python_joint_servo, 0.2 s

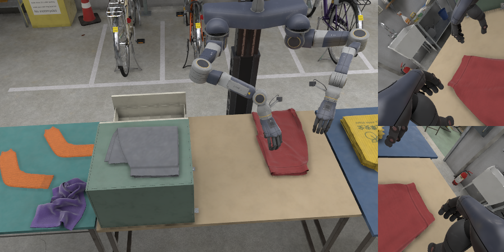R joints 17 92 -106 82 67 -48 50, 561 12 961, -3 -1 -100, 89 46 -3, 60, tips 15 9 124, 21 84 125, 4 84 126, -13 85 121, -28 88 110. L joints 66 94 -100 99 92 -43 1, 513 246 1000, 0 0 -100, -85 52 0, 58, tips 15 -10 124, 21 -83 125, 4 -84 125, -12 -84 122, -28 -86 110. Torso joints 618. Base. Camera 1637 -424 2181, -70 3 -71, 6 100 -2
right.servo_j([0.305, 1.610, -1.853, 1.431, 1.175, -0.839, 0.876])
right.gripper.move(0.060)
right.move_thumb(0.015, 0.009, 0.124)
right.move_index(0.021, 0.084, 0.125)
right.move_middle(0.004, 0.084, 0.126)
right.move_ring(-0.013, 0.085, 0.121)
right.move_little(-0.028, 0.088, 0.110)
left.servo_j([1.156, 1.643, -1.741, 1.728, 1.607, -0.746, 0.014])
left.gripper.move(0.058)
left.move_thumb(0.015, -0.010, 0.124)
left.move_index(0.021, -0.083, 0.125)
left.move_middle(0.004, -0.084, 0.125)
left.move_ring(-0.012, -0.084, 0.122)
left.move_little(-0.028, -0.086, 0.110)
torso.move(0.618)
base.move(0.000, 0.000, 0.000)

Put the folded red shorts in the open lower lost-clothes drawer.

right.servo_j([0.244, 1.560, -1.863, 1.327, 1.166, -0.831, 0.862])
right.gripper.move(0.062)
right.move_thumb(0.015, 0.008, 0.124)
right.move_index(0.021, 0.085, 0.125)
right.move_middle(0.004, 0.086, 0.126)
left.servo_j([1.140, 1.620, -1.747, 1.689, 1.607, -0.744, -0.014])
left.gripper.move(0.059)
left.move_thumb(0.015, -0.009, 0.124)
left.move_index(0.021, -0.084, 0.125)
left.move_ring(-0.012, -0.085, 0.122)
left.move_little(-0.027, -0.087, 0.110)
